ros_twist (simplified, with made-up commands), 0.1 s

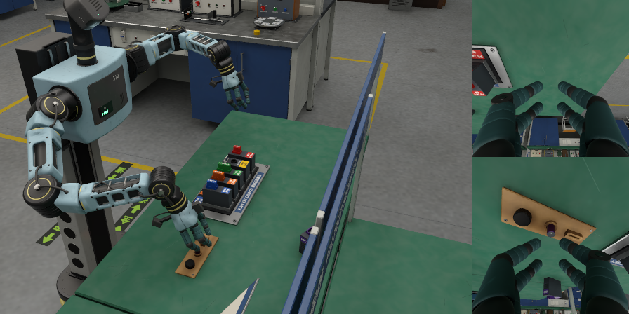R 581 -292 62, 38 18 -91, -43 90 0, 26, tips 19 -21 131, 19 21 131, -19 21 131, -19 -21 131. L 454 361 162, 41 2 -91, -5 100 0, 21, tips 19 19 131, 19 -19 131, -19 -19 131, -19 19 131. Base. Camera 1017 -1133 939, -31 78 -54, 93 36 -1

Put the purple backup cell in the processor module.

right_twist: {linear: {x: -0.007, y: 0.002, z: -0.046}, angular: {x: 0.00, y: 0.00, z: 0.00}}
right_gripper: {position: 0.026}
right_thumb: {thumb_x: 0.000, thumb_y: 0.000, thumb_z: 0.000}
right_index: {index_x: 0.000, index_y: 0.000, index_z: 0.000}
right_middle: {middle_x: 0.000, middle_y: 0.000, middle_z: 0.000}
right_ring: {ring_x: 0.000, ring_y: 0.000, ring_z: 0.000}
left_twist: {linear: {x: 0.000, y: 0.000, z: 0.000}, angular: {x: 0.00, y: 0.00, z: 0.00}}
left_gripper: {position: 0.021}
left_thumb: {thumb_x: 0.000, thumb_y: 0.000, thumb_z: 0.000}
left_index: {index_x: 0.000, index_y: 0.000, index_z: 0.000}
left_middle: {middle_x: 0.000, middle_y: 0.000, middle_z: 0.000}
left_ring: {ring_x: 0.000, ring_y: 0.000, ring_z: 0.000}
cmd_vel: {linear: {x: 0.000, y: 0.000}, angular: {z: 0.00}}
